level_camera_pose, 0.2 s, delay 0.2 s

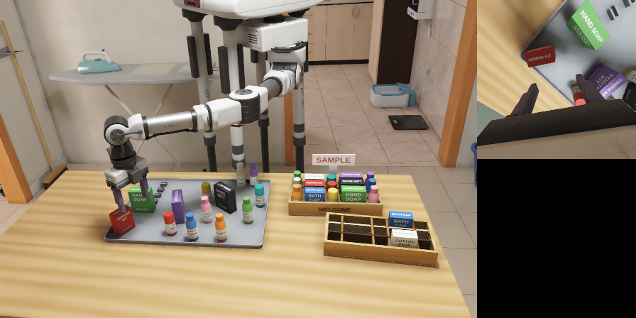R -351 641 946, 0 100 0, 61 0 79, 74. Base. Camera 759, -4 49 87, 100 7 0
R412660486500600500561500579074 B500500500

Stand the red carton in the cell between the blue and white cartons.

R400663489500600499563501577074
